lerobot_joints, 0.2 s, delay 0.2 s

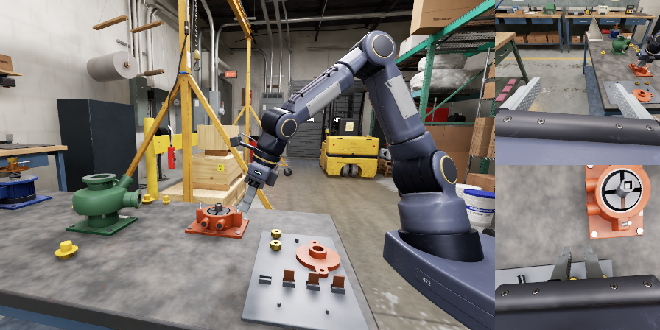R joints -9 22 -18 102 -33 38 42, 511 -316 940, 30 -16 -94, -47 -88 0, 19. L joints 40 -38 -16 124 56 79 75, 274 298 1201, 84 -48 -24, -51 -86 -7, 110. Torso joints 479. Base. Camera 682 234 1145, -30 -94 -17, -95 30 2
{"right_j1.pos": -9.3, "right_j2.pos": 22.4, "right_j3.pos": -17.8, "right_j4.pos": 102.3, "right_j5.pos": -32.6, "right_j6.pos": 38.3, "right_j7.pos": 41.5, "right_grip.pos": 17, "left_j1.pos": 40.2, "left_j2.pos": -38.4, "left_j3.pos": -16.1, "left_j4.pos": 124.1, "left_j5.pos": 55.9, "left_j6.pos": 79.5, "left_j7.pos": 74.8, "left_grip.pos": 100, "t1.pos": 478.5, "forward.pos": 0.0, "left.pos": 0.0, "turn_left.pos": 0.0}

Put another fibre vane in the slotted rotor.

{"right_j1.pos": -23.5, "right_j2.pos": 24.7, "right_j3.pos": -16.2, "right_j4.pos": 108.7, "right_j5.pos": -39.8, "right_j6.pos": 40.2, "right_j7.pos": 63.6, "right_grip.pos": 17, "left_j1.pos": 40.1, "left_j2.pos": -38.4, "left_j3.pos": -16.2, "left_j4.pos": 124.1, "left_j5.pos": 55.9, "left_j6.pos": 79.5, "left_j7.pos": 74.7, "left_grip.pos": 100, "t1.pos": 478.8, "forward.pos": 0.0, "left.pos": 0.0, "turn_left.pos": 0.0}
